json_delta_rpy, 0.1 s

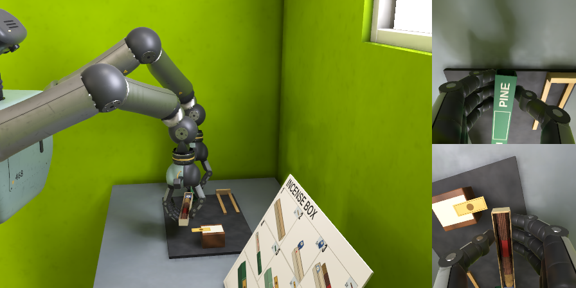R 487 146 81, 0 -1 -100, -100 -6 1, 19, tips 0 -20 144, 23 17 146, 0 17 145, -23 18 146. L 472 436 51, 2 -14 -99, 98 17 -1, 22, tips 0 21 144, 23 -19 147, 0 -19 146, -23 -19 147. Base. Camera 705 -1079 637, -10 95 -28, 99 11 0

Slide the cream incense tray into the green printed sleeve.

{"right": {"position": {"x": 2.3, "y": 2.0, "z": 0.0}, "rotation": {"roll": 0.0, "pitch": 0.0, "yaw": -0.9}, "grip": 0.04}, "left": {"position": {"x": -0.6, "y": 2.5, "z": -1.8}, "rotation": {"roll": -1.0, "pitch": 0.0, "yaw": -0.1}, "grip": 0.06}}
